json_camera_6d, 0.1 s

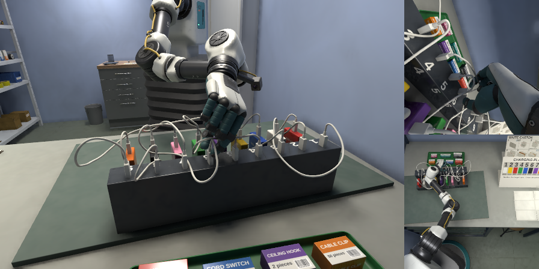R 16 22 440, -44 89 5, 39 24 -89, 15, tips 15 26 124, 15 68 125, 6 44 75, -10 41 66, -22 39 60. Base. Camera 347, -2 -92 -39
{"arm": {"position": [0.016, 0.022, 0.440], "rotation": [0.806, 0.376, 0.456, 0.390, 0.241, -0.889], "gripper": 0.015, "thumb": [0.015, 0.026, 0.124], "index": [0.015, 0.068, 0.125], "middle": [0.006, 0.044, 0.075], "ring": [-0.010, 0.041, 0.066], "little": [-0.022, 0.039, 0.060]}, "base": [0.000, 0.000, 0.000]}

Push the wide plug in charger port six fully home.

{"arm": {"position": [0.020, 0.018, 0.438], "rotation": [0.811, 0.373, 0.450, 0.388, 0.232, -0.892], "gripper": 0.025, "thumb": [0.015, 0.020, 0.124], "index": [0.015, 0.075, 0.125], "middle": [0.006, 0.044, 0.075], "ring": [-0.010, 0.041, 0.066], "little": [-0.021, 0.039, 0.059]}, "base": [0.000, 0.000, 0.000]}
